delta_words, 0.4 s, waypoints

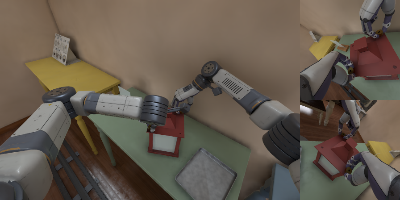R 153 432 461, 0 100 0, -100 0 -3, 15, tips 17 32 123, 25 62 124, 6 62 124, -10 43 56, -22 42 51. L 6 433 359, 0 100 0, 21 0 -98, 15, tips 15 -32 124, 24 -61 125, 6 -63 125, -10 -42 56, -22 -41 51. Base. Camera 1401, 0 62 78, 100 0 0

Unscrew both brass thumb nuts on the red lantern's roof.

R near 1 ccw 7 close 15t498516495i497491497m500492497r500500500l501499500 L left 1 down 1 ccw 6 close 13t501496499i499501500m500503499r500499499l500499499 B500500500
